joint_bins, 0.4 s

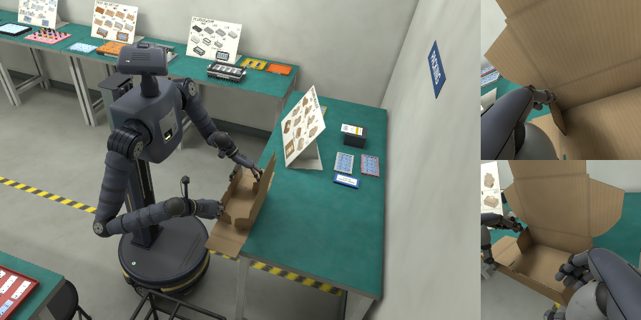R joints -9 32 6 132 70 -72 26, 381 -151 907, -16 71 -69, 98 22 0, 42, tips 15 19 125, 21 76 126, 4 76 126, -12 76 122, -28 78 109. L joints 18 17 -42 129 -5 -96 60, 456 61 876, 16 -21 -96, -97 -20 -12, 96, tips 17 21 118, 21 -115 120, 5 -118 120, -13 -116 117, -28 -111 97. Torso joints 673. Base. Camera 773 -1026 1956, -23 73 -65, 94 34 5

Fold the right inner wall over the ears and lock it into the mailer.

79 105 179 98 197 140 69 152 128 123 128 128 134 128 128 133 128 128 133 128 128 133 128 128 128 128 128 128 128 128 255 129 129 128 128 128 128 127 130 128 128 128 128 128 128 128 128 128 128 128
